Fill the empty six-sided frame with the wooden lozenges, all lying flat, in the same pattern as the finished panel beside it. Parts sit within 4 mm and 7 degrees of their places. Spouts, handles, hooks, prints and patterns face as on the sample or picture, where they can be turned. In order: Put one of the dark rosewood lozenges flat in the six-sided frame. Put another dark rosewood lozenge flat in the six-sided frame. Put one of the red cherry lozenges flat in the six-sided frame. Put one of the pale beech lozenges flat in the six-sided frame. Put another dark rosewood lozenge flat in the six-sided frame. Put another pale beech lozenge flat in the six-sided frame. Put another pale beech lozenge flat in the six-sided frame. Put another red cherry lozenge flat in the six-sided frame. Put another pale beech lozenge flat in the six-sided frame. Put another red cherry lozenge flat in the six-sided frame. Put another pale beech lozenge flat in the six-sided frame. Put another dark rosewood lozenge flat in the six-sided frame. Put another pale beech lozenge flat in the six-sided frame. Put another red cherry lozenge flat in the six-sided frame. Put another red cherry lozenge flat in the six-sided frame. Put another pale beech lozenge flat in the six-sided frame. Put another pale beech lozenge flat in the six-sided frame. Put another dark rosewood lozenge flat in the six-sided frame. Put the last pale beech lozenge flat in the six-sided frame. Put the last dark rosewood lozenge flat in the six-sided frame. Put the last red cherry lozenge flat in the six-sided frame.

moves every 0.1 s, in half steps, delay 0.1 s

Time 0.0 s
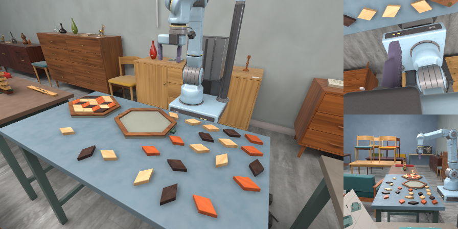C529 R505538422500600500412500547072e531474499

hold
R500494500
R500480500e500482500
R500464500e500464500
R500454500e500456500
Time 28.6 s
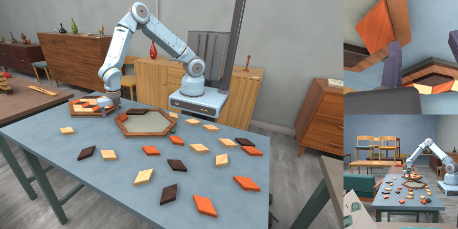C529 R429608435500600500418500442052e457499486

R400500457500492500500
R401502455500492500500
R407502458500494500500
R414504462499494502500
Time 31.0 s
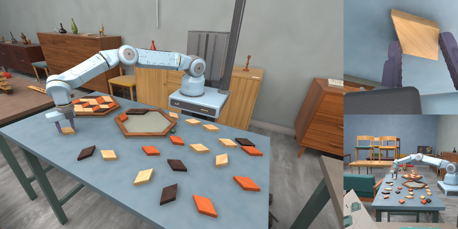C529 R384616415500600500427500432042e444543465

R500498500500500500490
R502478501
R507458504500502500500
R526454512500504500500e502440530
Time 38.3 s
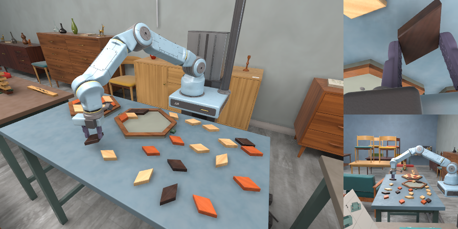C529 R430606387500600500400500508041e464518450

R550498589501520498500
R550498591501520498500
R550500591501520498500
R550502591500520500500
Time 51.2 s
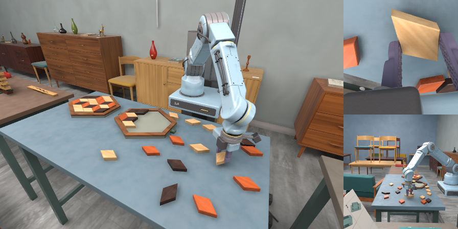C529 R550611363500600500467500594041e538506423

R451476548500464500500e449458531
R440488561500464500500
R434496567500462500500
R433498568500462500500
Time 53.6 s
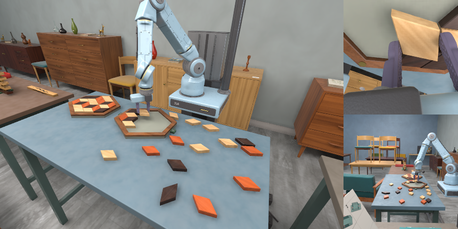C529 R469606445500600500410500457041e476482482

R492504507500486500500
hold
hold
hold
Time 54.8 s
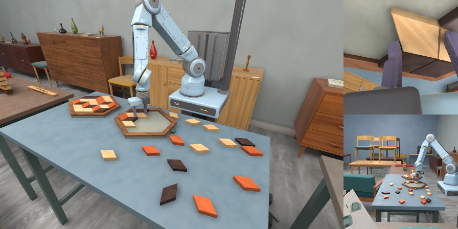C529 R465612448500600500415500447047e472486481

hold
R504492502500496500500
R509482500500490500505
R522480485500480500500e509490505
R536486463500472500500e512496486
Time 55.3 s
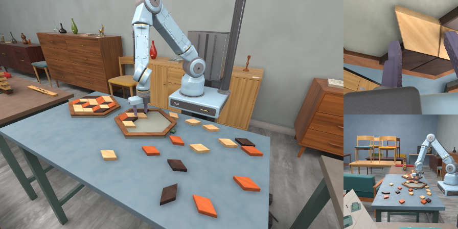C529 R466610448500600500417500444049e473484482

R552492442500468500500e517500464
R563496430500468500500e518506451
R569498424500468500500e519510444
R569500424500468500500e520512443
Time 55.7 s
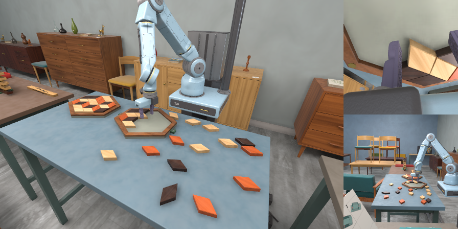C529 R477608437500600500432500427052e476484476

R571500425500468500500e521516441
R569500424500468500500e520518443
R568502425500468500500e520522443
R567506427500468500500e519526444
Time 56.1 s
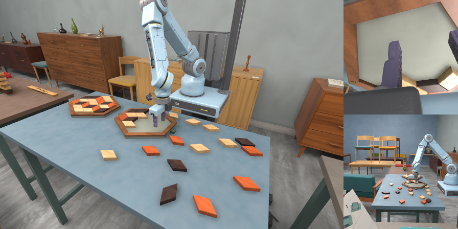C529 R492608420500600501452500412052e481488463

R560510437500470500500
R547512448498470499500
R531514464498474499500
R519516478500480500500
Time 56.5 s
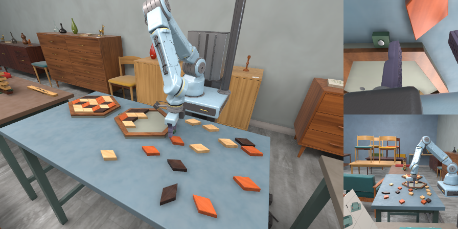C529 R505610406500600500475500403052e485493451

R507510490500488500500
hold
R500500500
hold
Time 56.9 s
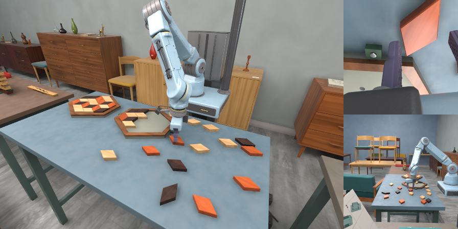C529 R508612403500600500485500401052e485496448

hold
R500508500500504500500
R502516501500506500500
R502518501500504500500
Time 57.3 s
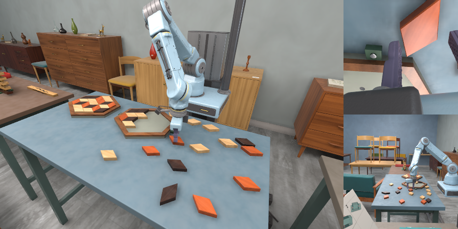C529 R508612403500600500483500401052e485496447

R500514500500502500500
R500508500
hold
hold
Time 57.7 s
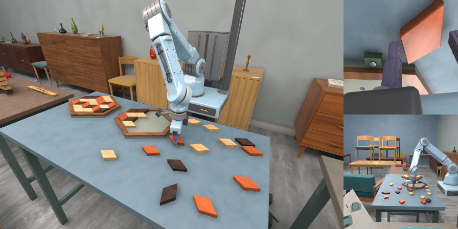C529 R508616403500600500481500402052e486498446

R500500500500500500460
R500500500500500500460
R500500500500500500460
R500500500500500500460
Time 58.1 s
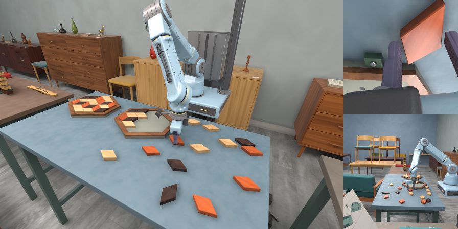C529 R508616403500600500481500402042e486498446

R500500500500500500490
R500500500500500500490
R500496500500502500490
R499478502500506500500
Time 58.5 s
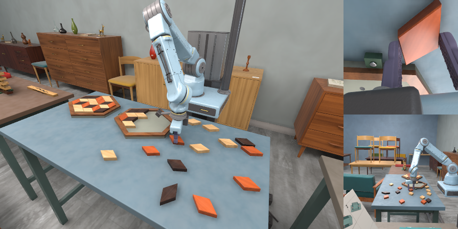C529 R508616403500600500481500402041e486498446

R493458505500512500500
R476456514500522500500
R455464528500530500500
R434476542500534500500
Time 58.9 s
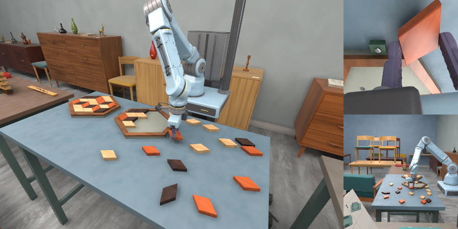C529 R506608404500600500471500404041e486493451

R419488552500536500500
R409496558500538500500e461488559
R408500559500536500500e461492559
R409502558500536500500
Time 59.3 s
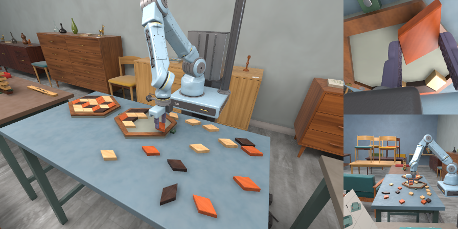C529 R489605415500600500446500416041e480488463

R413504555500536500500
R424506547500536500500
R438506539500534500500
R458508527502528501500
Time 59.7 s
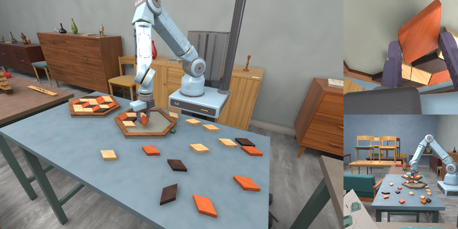C529 R470606427501600500425500434041e473488474

R475508516502522501500
R487506507500514500500
hold
hold
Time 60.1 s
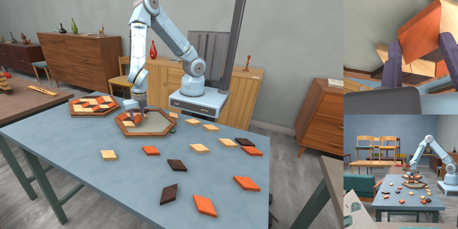C529 R464607431500600500415500447041e471488476

hold
R502510501
R500518500500498500500
R497520501
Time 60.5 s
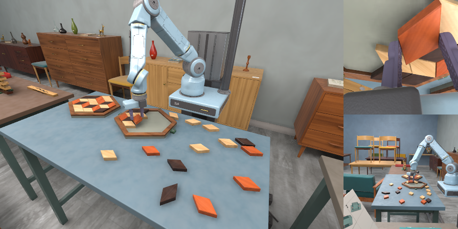C529 R464608431500600500415500448041e471489476

R495518504499500502510
R496510503499500502505
hold
hold
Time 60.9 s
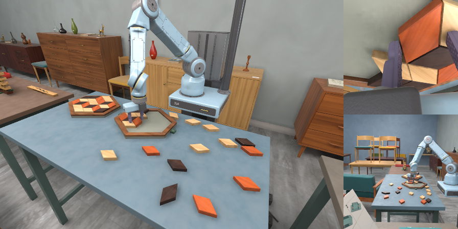C529 R463612432500600500415500447052e470491474

hold
hold
R504490502
R504482500500500500505
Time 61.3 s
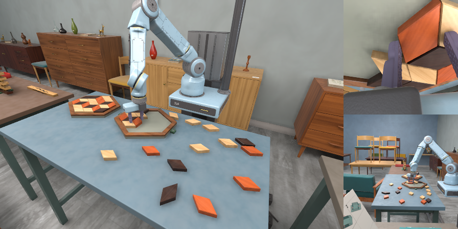C529 R463612432500600500415500447047e470491474

R497482480
R486486454
R479492429
R472496414
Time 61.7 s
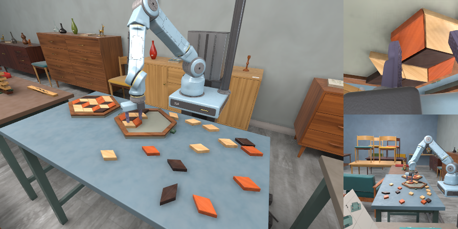C529 R461608425500600500415500447052e470490474

R471500407
R470500404e482548454
R469498406500500500500
R469500406
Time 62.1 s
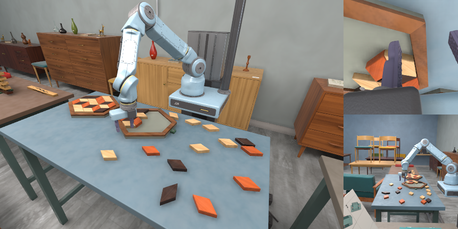C529 R455608404500600500415500447052e467499465

R471504407
R472506410500500500500
R474510422
R480512437
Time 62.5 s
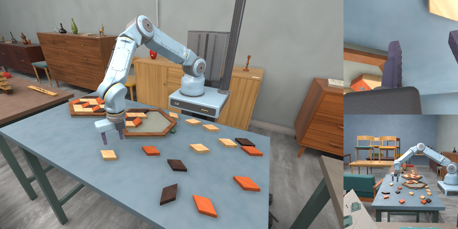C529 R448609384500600501415501447052e466512452

R487514457
R492516473
hold
hold
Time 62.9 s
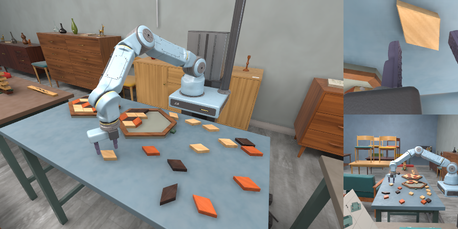C529 R446612376500600501415501447052e467521444

R500500500
hold
R500504500
R500516500
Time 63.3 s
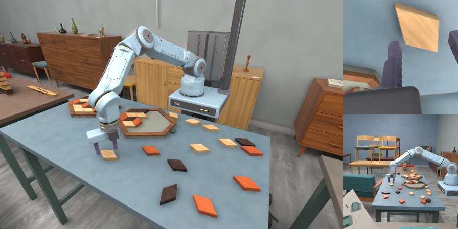C529 R446612376500600501415500447052e467521444

R498528499
R498522499
R500508500
hold
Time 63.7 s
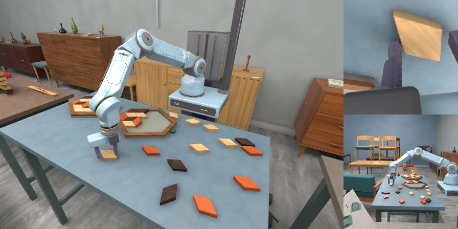C529 R446616376500600501415500447052e466524443

R500500500500498500460
R500500500500498500460
R500500500500500500460
R500500500500500500460
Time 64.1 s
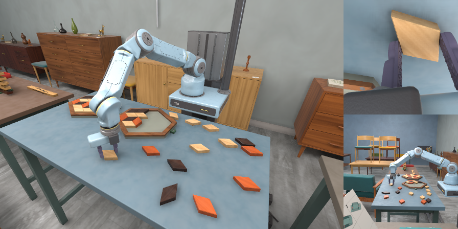C529 R446616376500600500416500446042e466524443

R500500500500500500490
R500500500500500500490
R500496500500500500490
R501478503
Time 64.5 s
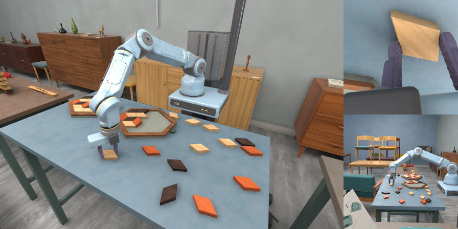C529 R446616376500600500416500446041e466524443

R502458508
R511454526e499456531
R519462549
R527476576500502500500
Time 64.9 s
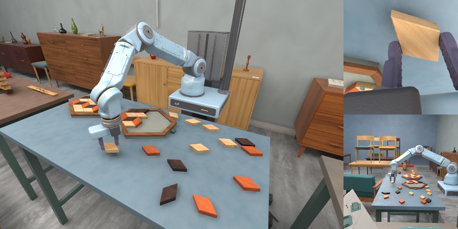C529 R447608380500600500416500446041e466518447

R536488593
R539496599
R538502598
R532506588
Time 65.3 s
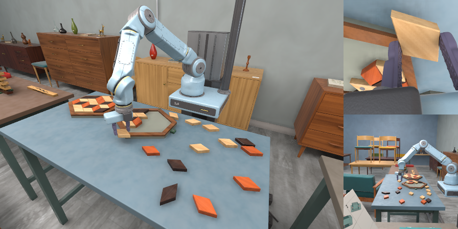C529 R455606400500600500415500447041e467503459

R527508572
R519508549
R510508528
R505506512
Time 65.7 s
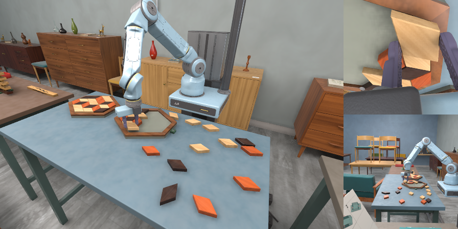C529 R460607414500600500415500447041e469495467

Re493504505
hold
hold
R500508500
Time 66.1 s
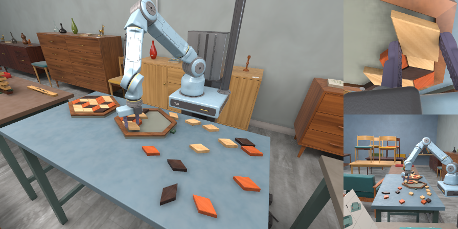C529 R461608415500600500415500447041e468495468

R499516502500502500500
R496514503
R496510503
R496514503
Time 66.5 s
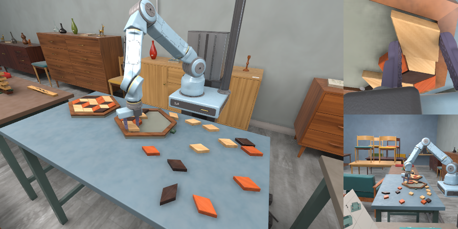C529 R460610415500600500415500448041e468496467

R499516502500500500510
R500510500500500500505
hold
hold
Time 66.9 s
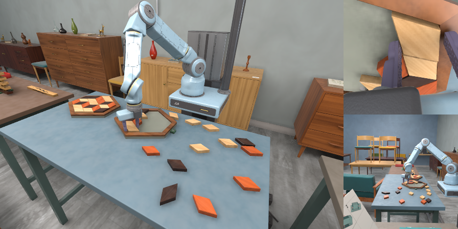C529 R460613415500600500415500448047e467498466

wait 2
R504490502
R509478500500500500505
R522476480500498500500
R536482456
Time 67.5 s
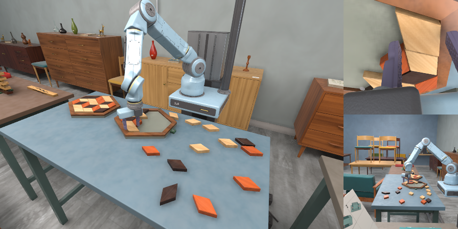C529 R461610415500600500415500448052e468496467

R550490434500498500500
R559494421
R562500415500498500500
R561504417
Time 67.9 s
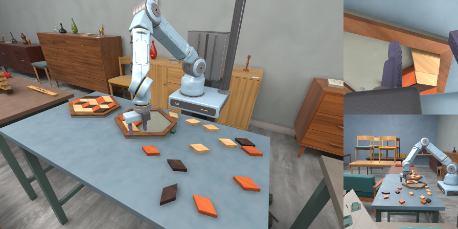C529 R473608400500600500416500446052e473497458

R554510427500498500500
R543514442
R530516462
R518514476498498499500
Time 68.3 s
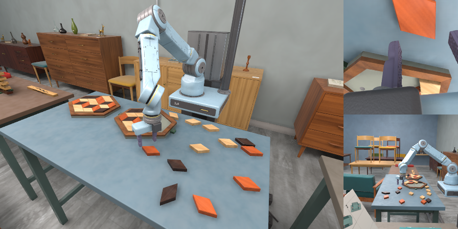C529 R484610385500600501416500445052e480503446

R508508489
R502502496500500500500
hold
hold
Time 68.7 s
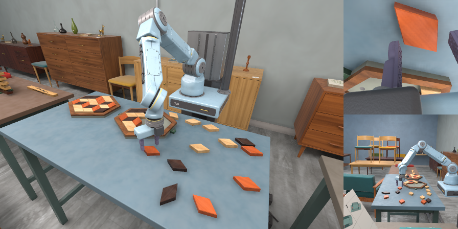C529 R485612383500600500417500445052e481505443

R500516500
R500528500500500500460
R500522500500500500460
R499506502500500500460
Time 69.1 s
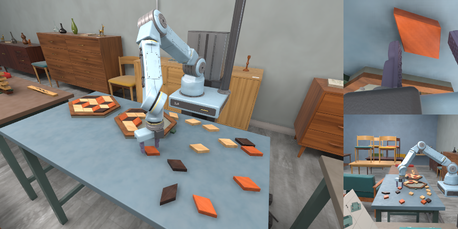C529 R485616383500600501417500445048e481507442

R500500500500500500460
R500500500500500500490
R500500500500500500490
R500496500500500500490
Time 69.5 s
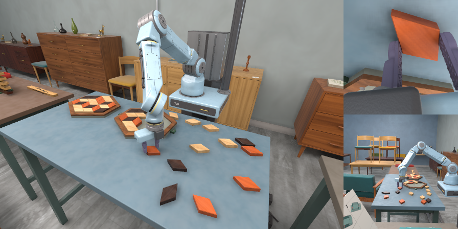C529 R485616383500600500417500445041e481507441

R499478502500504500500
R501458507500512500500
R497454526500522500500e502462530
R492462544500530500500
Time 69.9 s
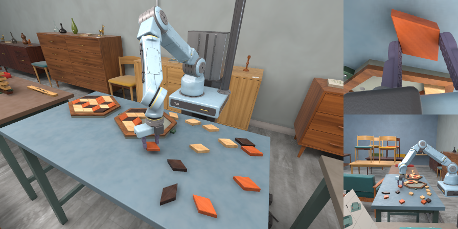C529 R485610384500600500413500451041e481504443

R489478567500534500500
R487490582500536500500
R485494590500536500500
R484498592501534498500
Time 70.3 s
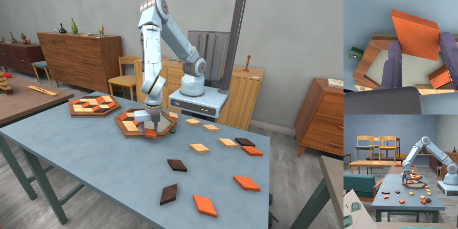C529 R483605400500600500403500475041e482494453

R486500593501534498500
R485500590500534500500
R485500590502534501500
R486500593502536501500
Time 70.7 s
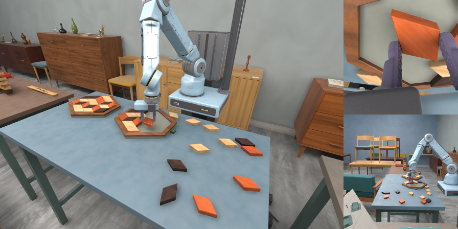C529 R479605420500600500400500501041e483486463

R486502593500536500500
R487502586500534500500
R487504575500534500500
R490508560500534500500
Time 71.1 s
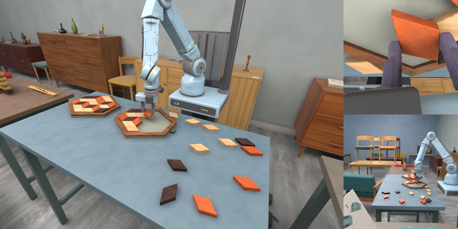C529 R476605440500600500404500528041e485480471

R492510544500528500500
R496508525502522501500
R499504511503512499500
hold
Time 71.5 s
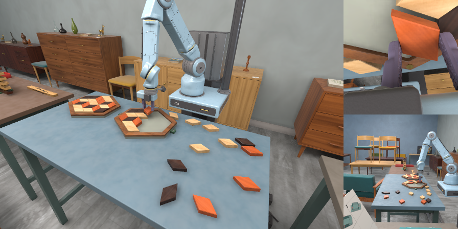C529 R475607448500600500412500547041e486479473

R500500500500500500500
hold
R500500500
R497502501
